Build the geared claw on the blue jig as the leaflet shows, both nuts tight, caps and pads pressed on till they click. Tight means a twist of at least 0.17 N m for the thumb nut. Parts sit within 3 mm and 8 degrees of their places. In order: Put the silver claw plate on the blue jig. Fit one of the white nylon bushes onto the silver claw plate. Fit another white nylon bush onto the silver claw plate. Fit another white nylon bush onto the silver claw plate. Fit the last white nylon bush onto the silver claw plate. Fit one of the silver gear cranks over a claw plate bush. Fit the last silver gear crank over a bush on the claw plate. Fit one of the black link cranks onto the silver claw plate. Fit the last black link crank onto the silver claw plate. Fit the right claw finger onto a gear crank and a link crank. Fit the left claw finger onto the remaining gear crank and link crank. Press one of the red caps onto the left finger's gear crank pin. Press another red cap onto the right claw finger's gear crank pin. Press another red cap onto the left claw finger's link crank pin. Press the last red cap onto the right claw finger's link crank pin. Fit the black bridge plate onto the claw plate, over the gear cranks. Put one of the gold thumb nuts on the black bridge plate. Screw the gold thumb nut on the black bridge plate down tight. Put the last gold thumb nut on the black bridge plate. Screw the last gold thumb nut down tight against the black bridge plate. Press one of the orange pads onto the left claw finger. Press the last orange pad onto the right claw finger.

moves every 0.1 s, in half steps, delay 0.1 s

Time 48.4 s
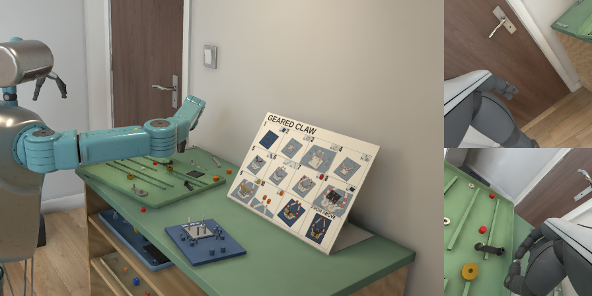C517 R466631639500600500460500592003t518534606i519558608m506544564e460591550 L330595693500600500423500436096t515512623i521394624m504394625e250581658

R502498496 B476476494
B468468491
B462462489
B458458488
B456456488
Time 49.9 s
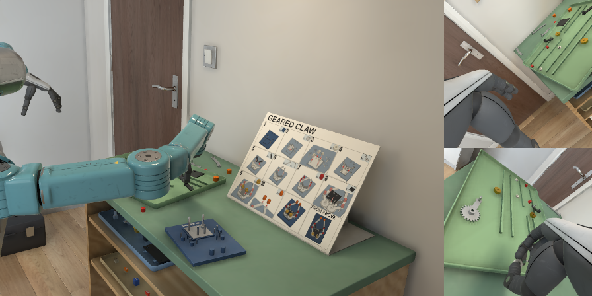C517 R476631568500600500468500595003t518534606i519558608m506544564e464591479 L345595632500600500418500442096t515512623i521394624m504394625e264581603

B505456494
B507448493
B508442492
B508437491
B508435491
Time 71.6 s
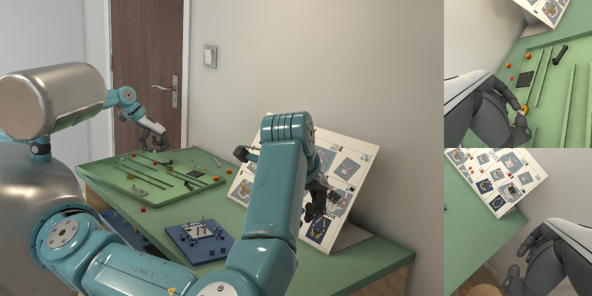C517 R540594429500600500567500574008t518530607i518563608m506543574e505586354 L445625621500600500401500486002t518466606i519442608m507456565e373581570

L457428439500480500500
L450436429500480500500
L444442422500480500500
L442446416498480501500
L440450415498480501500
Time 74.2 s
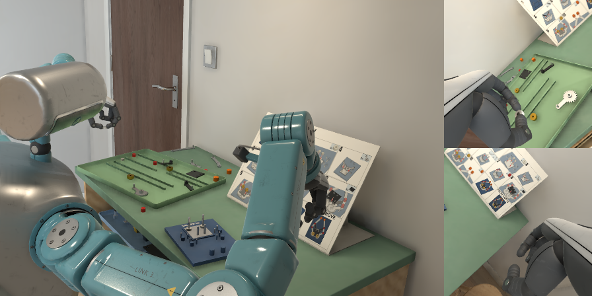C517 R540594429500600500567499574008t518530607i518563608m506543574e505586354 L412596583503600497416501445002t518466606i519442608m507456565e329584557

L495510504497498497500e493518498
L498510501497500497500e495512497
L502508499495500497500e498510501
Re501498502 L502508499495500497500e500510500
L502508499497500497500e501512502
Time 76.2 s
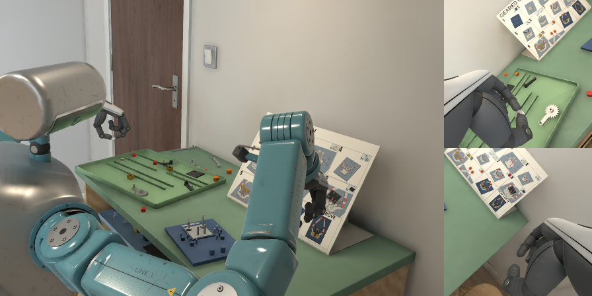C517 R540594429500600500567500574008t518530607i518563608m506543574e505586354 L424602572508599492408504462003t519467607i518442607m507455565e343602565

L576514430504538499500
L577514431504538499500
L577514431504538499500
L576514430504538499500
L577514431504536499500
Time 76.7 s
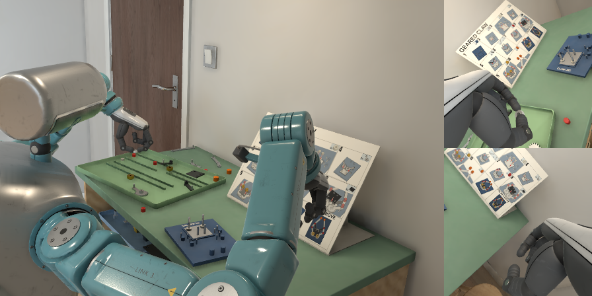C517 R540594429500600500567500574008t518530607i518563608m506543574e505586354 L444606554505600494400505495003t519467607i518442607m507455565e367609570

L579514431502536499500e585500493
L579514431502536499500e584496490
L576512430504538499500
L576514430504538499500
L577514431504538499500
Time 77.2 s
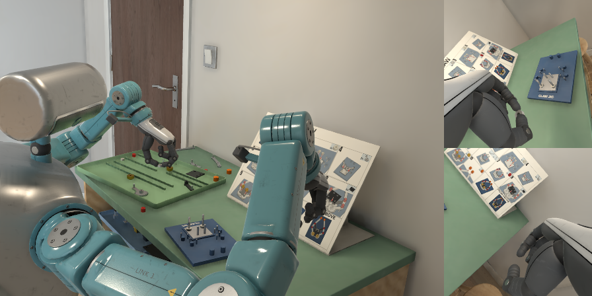C517 R540594429500600500567500574008t518530607i518563608m506543574e505587354 L462609537503600496403504525003t519467607i518442607m507455565e391609568

L577516431502536499500
L575520432502536501500
L573530433502536501500
L568544438502536499500
L562558446502536499500
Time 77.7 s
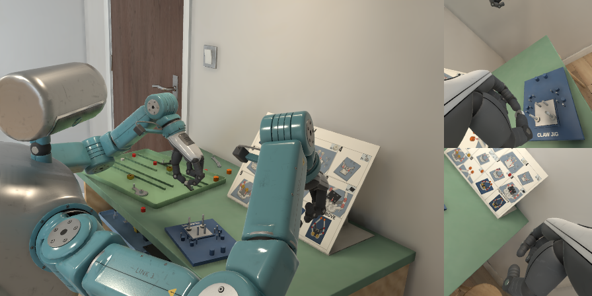C517 R540594429500600500567500574008t518530607i518563608m506543574e505587354 L484614518501600498419502559003t519467607i518442607m507455565e413609557

L547568458502534499500
L529574471502532499500
L515566486502524499500
L505554496502512499500
L502532499
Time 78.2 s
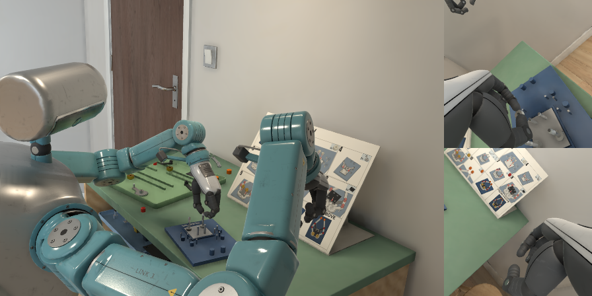C517 R540594429500600500567500574008t518530607i518563608m506543574e505587354 L495631508500600499440500580003t519467607i518442607m507455565e422616548

L500514500
hold
hold
L498500501
hold
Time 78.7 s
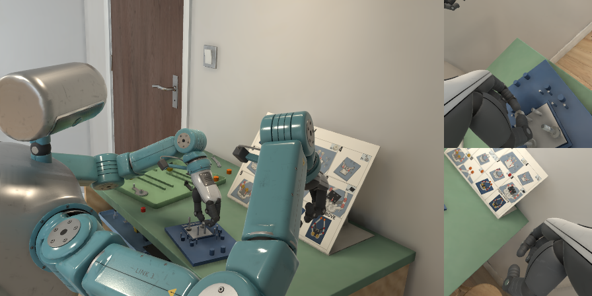C517 R540594429500600500567500574008t518530607i518563608m506543574e505587354 L495636508500600500441500581003t519467607i518442607m507455565e422618548

L498506501t499497498i501504498
L498510501
L500508500
hold
L500502500
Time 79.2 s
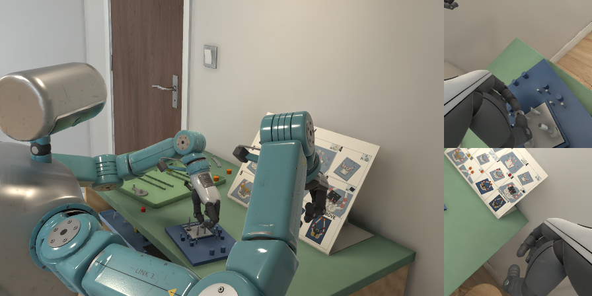C517 R540594429500600500567500574008t518530607i518563608m506543574e505587354 L494637508500600500441500581003t518467606i519442607m507455565e421619548

L500502500500502500500
hold
hold
hold
L500506500
L500514500
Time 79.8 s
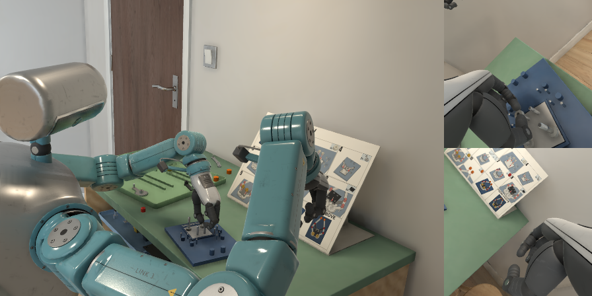C517 R540594429500600500567500574008t518530607i518563608m506543574e505587354 L495637508500600500441500581003t518467606i519442608m507455565e421619548

L500520500
L500522500
L500520500
L500518500
hold
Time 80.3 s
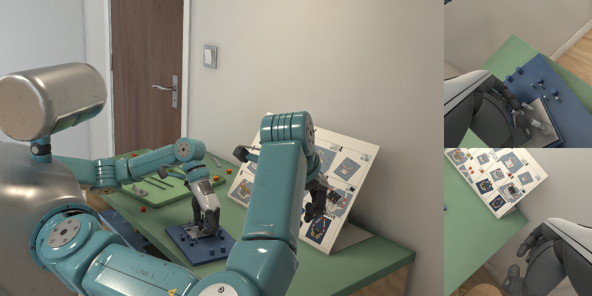C517 R540594429500600500567500574008t518530607i518563608m506543574e505587354 L495642508500600500441500581003t518467606i519442608m507455565e420621548

hold
hold
Lt500499499i500502499
Lt499500500i500501500
Lt500501500i500499500
Lt500502500i500498500
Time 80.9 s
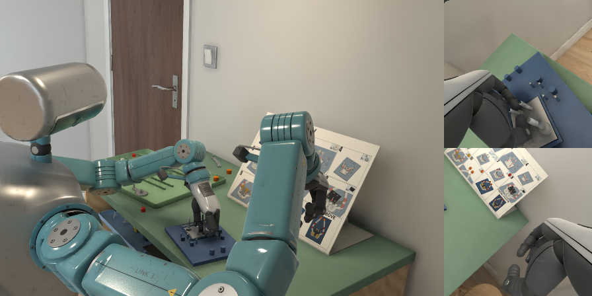C517 R540594429500600500567500574008t518530607i518563608m506543574e505587354 L495643508500600500441500581003t518467606i518442608m507455565e420622548

Lt500503500i500497500
Lt500503500i500497500
Lt500501500i500497500m500501503
Li499498500m500501506
L500488500m500501507
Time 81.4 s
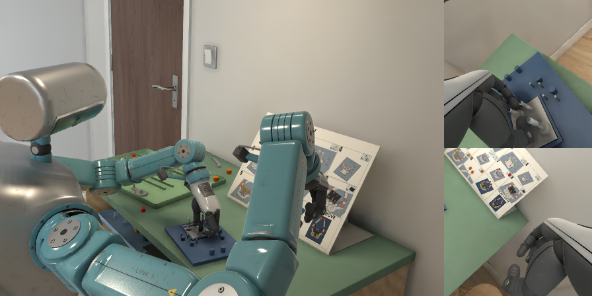C517 R540594429500600500567500574008t518530607i518563608m506543574e505587354 L495643508500600500441500581008t518470606i518438608m507456565e420622548

L500470500m500500506
L500450500
L500440500
L500438500
L499450498
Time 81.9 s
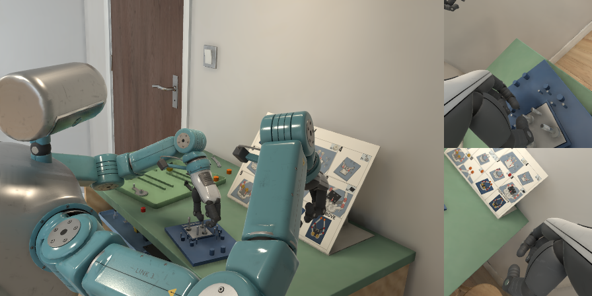C517 R540594429500600500567500574008t518530607i518563608m506543574e505587354 L495634508500600500441500581008t518470606i518437608m507457573e422617548

L500466500m500500501
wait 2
L500500500
hold
Li500499500
Lt512494503i500493503m499500502
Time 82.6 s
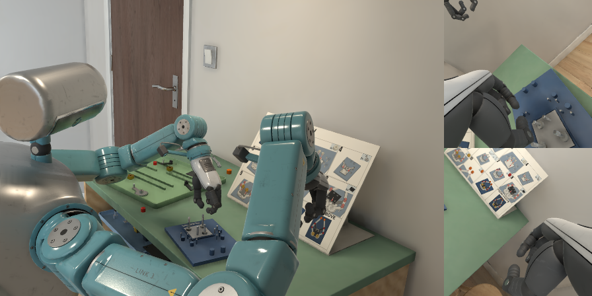C517 R540594429500600500567500574008t518530607i518563608m506543574e505587354 L494626508500600500441500581008t518470606i518437608m507457574e424613548

Lt534478500i497464510m498488532
Lt545460489i504436500m496445551
Lt535448475i507437490m498401529
Lt508447467i508457480m500403494
Lt494463473i507482486
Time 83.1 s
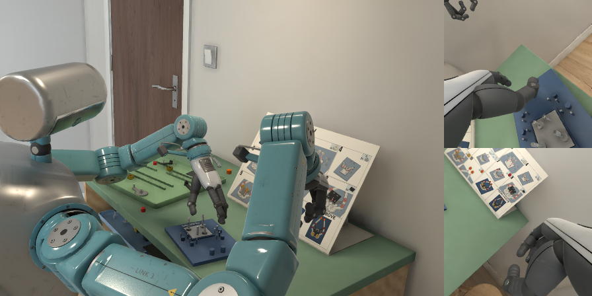C517 R540594429500600500567500574008t518530607i518563608m506543574e505587354 L495626508500600500441500581034t568425593i521369608m503383625e424613548

Lt486479485i504496496m501489492
Lt492494498i503504504m500509507
Lt494506509i502510510m500555521
Lt491516516i502522516m501596494
Lt482521517i502525516m501592454
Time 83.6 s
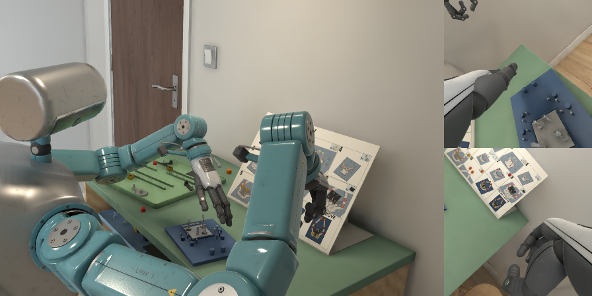C517 R540594429500600500567500574008t518530607i518563608m506543574e505587354 L495626508500600500441500581009t554400580i527366607m505386625e424613548

Lt480517511i501518510m500552440
Lt485509505i500510505
Lt493503500
Lt499503501m500500495
hold
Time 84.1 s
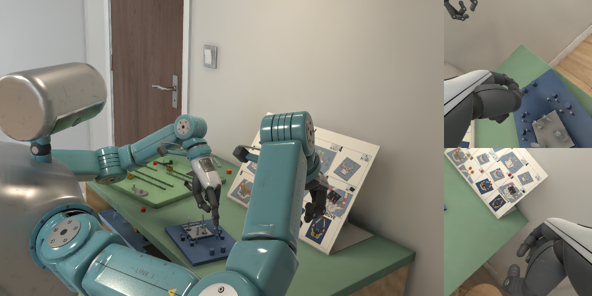C517 R540594429500600500567500574008t518530607i518563608m506543574e505587354 L495626508500600500441500581000t532419593i529389621m506460566e424613548

L494492510500494500500
L487486520500484500500t500501500
L478486535500476500500e469494529
L473490545502470501500
L467492555502464501500
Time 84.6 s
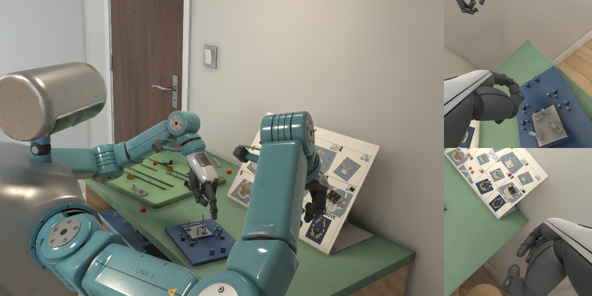C517 R540594429500600500567500574008t518530607i518563608m506543574e505587354 L491624513500600500432500573000t533422594i528390621m506460564e420612551

L464494558502462501500
L462496560502462501500
L462498558502462501500
L464500558502462501500
L464500559504462499500
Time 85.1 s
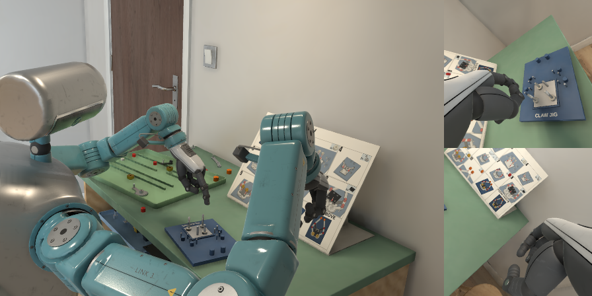C517 R540594429500600500567500574008t518530607i518563608m506543574e505587354 L482623528499600503411498545000t533422594i528390621m506460564e407613560

L464500559504462499500
L464500558502462501500
L464500558502462501500
L462500560504462499500
L462500560504462499500
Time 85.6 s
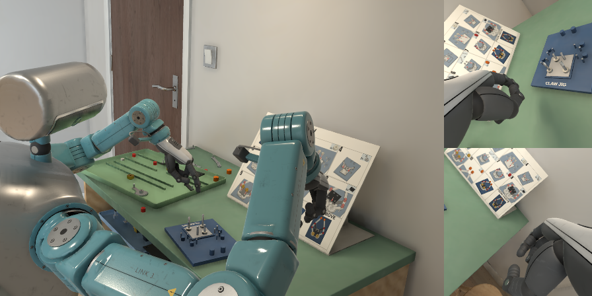C517 R540594429500600500567500574008t518530607i518563608m506543574e505587354 L473623542498600504401497516000t533422594i528390621m506460564e394613566

L464500559504462499500
L464500559504462501500
L462500558504462501500
L462500558504462499500
L464500558504462499500
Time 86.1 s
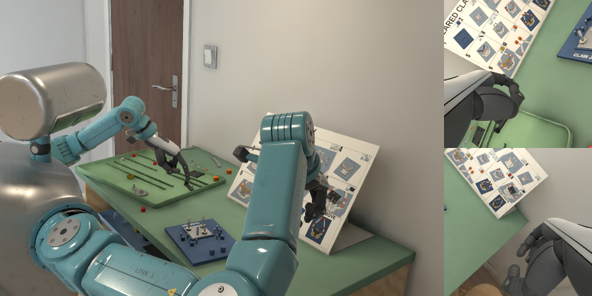C517 R540594429500600500567500574008t518530607i518563608m506543574e505587354 L462623559497600507403498477000t533422594i528390621m506460564e382612569

L464500559504462499500
L464500559506462498500
L464500559506462498500
L464500558506462498500e468488503
L462500560503462497500
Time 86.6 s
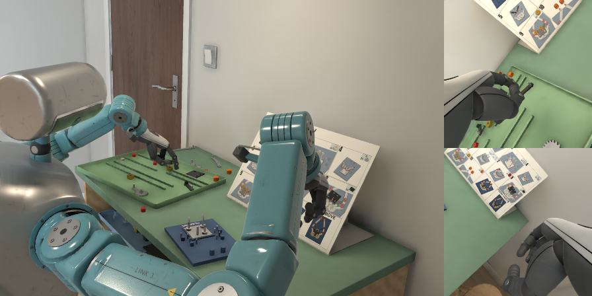C517 R540594429500600500567500574008t518530607i518563608m506543574e505587354 L453623575495599509416501445000t533422594i528390621m506460564e373611570

L462500560503462497500
L464500559506462498500
L464500558506462498500
L464500558505462496500
L462500560505462496500
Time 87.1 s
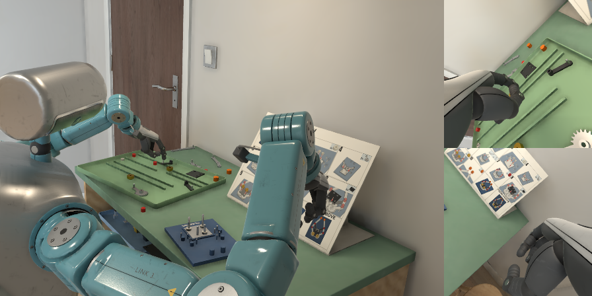C517 R540594429500600500567500574008t518530607i518563608m506543574e505586354 L443623591494599511440506420000t533422594i528390621m506460564e366609570

L464500559505462496500
L464500558506462498500
L462500558506462498500
L464500559507462496500
L464500559507462496500
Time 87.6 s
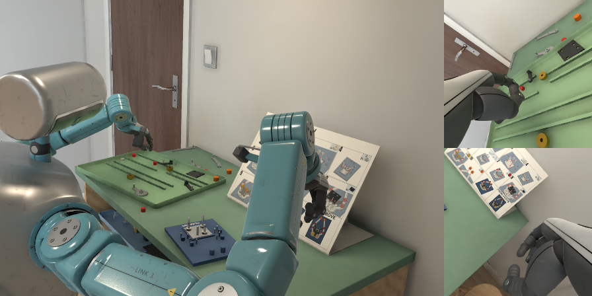C517 R540594429500600500567500574008t518530607i518563608m506543574e505586354 L433623606493599513471511405000t533422594i528390621m506460564e364609570

L464502559507462496500
L464502558505462496500e501494502
L464504558505462496500
L464508558507462496500
L466514557507462496500
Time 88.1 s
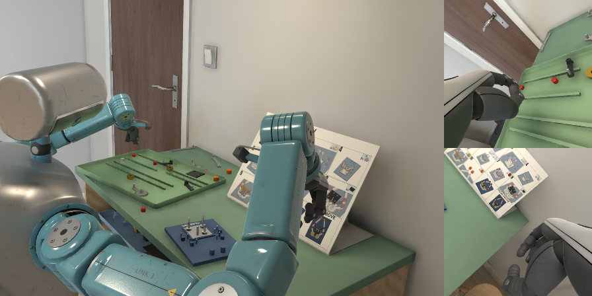C517 R540594429500600500567500574008t518530607i518563608m506543574e505587354 L424624622492598515506516401000t533422594i528390621m506460564e364608570

L465520555507462496500
L469528552507464494500
L474538542507466494500
L481542530507470496500
L492542515506478498500
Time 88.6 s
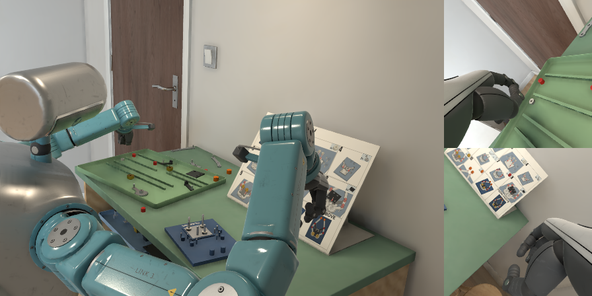C517 R540594429500600500567500574008t518530607i518563608m506543574e505587354 L416631635491598517538520410000t533422594i528390621m506460564e368610570

L497534505504486499500
L498520501
L500508500500498500500
hold
hold
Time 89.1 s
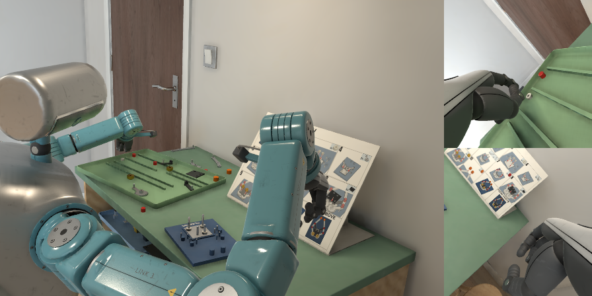C517 R540594429500600500567500574008t518530607i518563608m506543574e505587354 L415637636490598519546521414000t533422594i528390621m506460564e370613569

hold
L501512502
L503526503
L502534501
L502534499
L500528500e496504499
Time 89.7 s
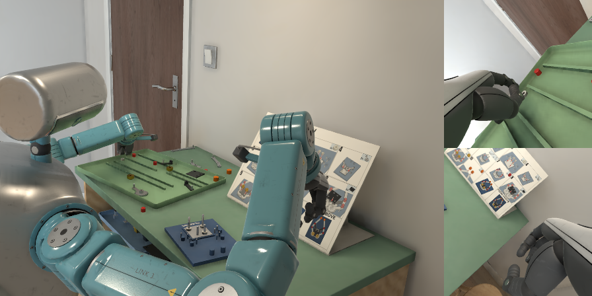C517 R540594429500600500567500574008t518530607i518563608m506543574e505587354 L415640636490598518546521414000t533422594i528390621m506460564e370615569

L500522500
L498512501
hold
hold
Li500502501
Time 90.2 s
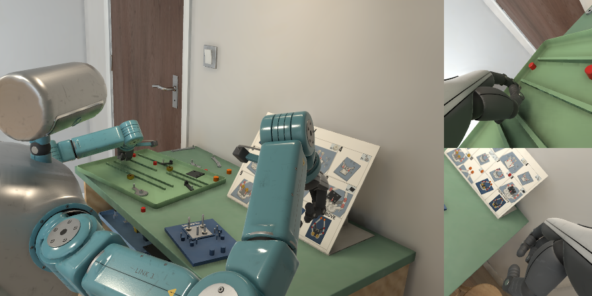C517 R540594429500600500567500574008t518530607i518563608m506543574e505587354 L415645636490598519546521414000t533422594i529389621m506460564e369616568

L500504500
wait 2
L507504494498500499500i500503501
L515504488
L522504482
L525502479i500504502
L525502477i500505502
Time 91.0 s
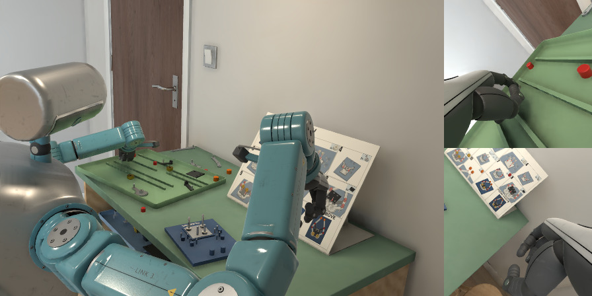C517 R540594429500600500567500574008t518530607i518563608m506543574e505587354 L418646634490598519546521414000t533422594i529388621m506460564e371616568

L525504477
L523504479
L520502482i500505502
L513492488
L507478494
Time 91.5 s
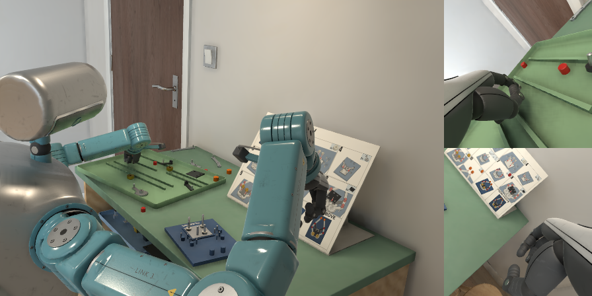C517 R540594429500600500567500574008t518530607i518563608m506543574e505587354 L423645629490598519546521414000t533422594i529389621m506460564e374618568

L502460499
L500444500i500499499
L500438500i500497499
L500440500
L500450500i500498499
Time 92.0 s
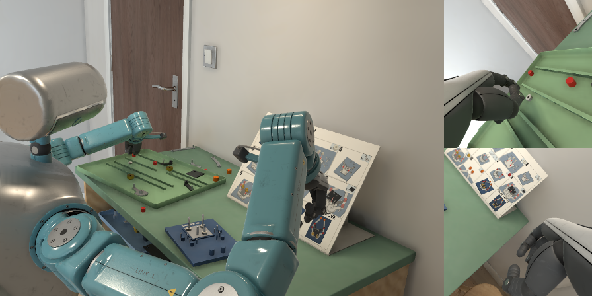C517 R540594429500600500567500574008t518530607i518563608m506543574e505587354 L424635628491598518546521414000t533422594i529392622m506460564e376614569

L500462500e505476505
L500480500
hold
L500500500
hold
hold
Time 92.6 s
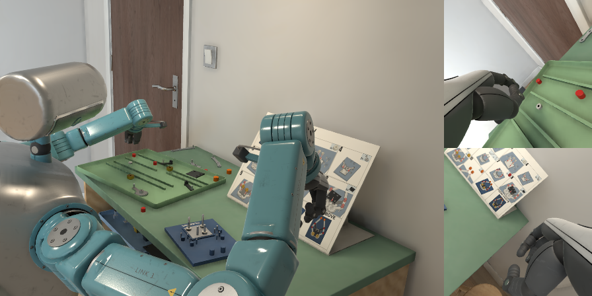C517 R540594429500600500567500574008t518530607i518563608m506543574e505587354 L424627628490598518546521414000t533422594i529390621m506460564e377609570

B504499504
B516496516
B531491531
B542488541
B545487543
B538489537
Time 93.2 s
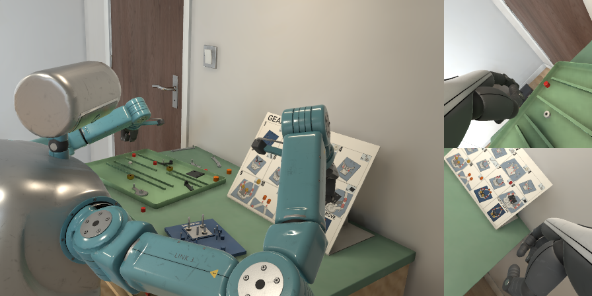C517 R550594447500600500561500579008t518530607i518563608m506543574e522587369 L419627636489598517553521418000t533422594i529390621m506460564e377609574

B524493524
hold
hold
hold
hold
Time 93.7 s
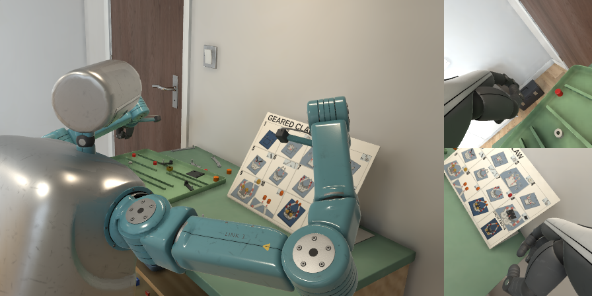C517 R559594464500600500555500584008t518530607i518563608m506543574e536587384 L414626643488598516559520422000t533422594i529390621m506460564e376609578

hold
hold
hold
E512500
E536498
